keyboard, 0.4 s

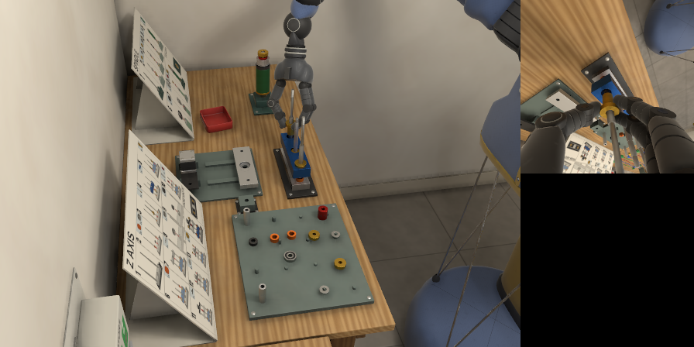R 84 861 1253, -6 90 -43, 90 -14 -42, 18, tips 0 -21 176, 15 19 177, -15 21 178. Base. Camera 976, 0 64 77, 100 0 0

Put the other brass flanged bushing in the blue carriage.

> f5 s1 q4 x15 B 0 0 -0.1
